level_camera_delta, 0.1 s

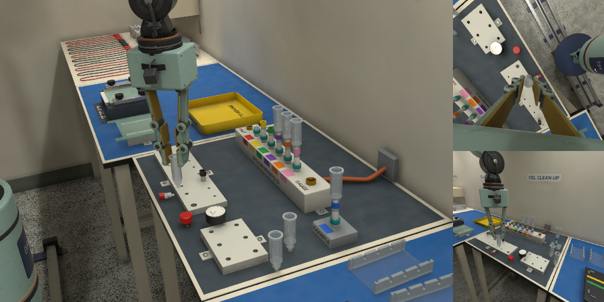R -149 477 990, 0 100 0, -94 0 34, 25. Base. Camera 600, -3 44 90, 100 7 0

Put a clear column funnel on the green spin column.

R544480530501484500496 B500500500
